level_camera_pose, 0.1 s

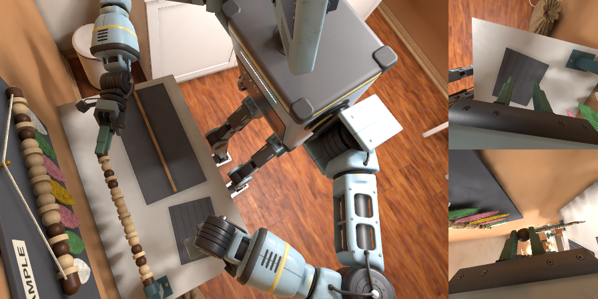R -181 705 250, -5 -2 -100, 1 100 -2, 24. L 97 812 42, 1 100 0, -90 1 -43, 36. Base. Camera 919, 17 92 36, 98 -19 0
R455676312495498400501600498024 L524703260501600500410501457036 B500500500

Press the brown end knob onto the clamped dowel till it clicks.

R455676312496499400501600499000
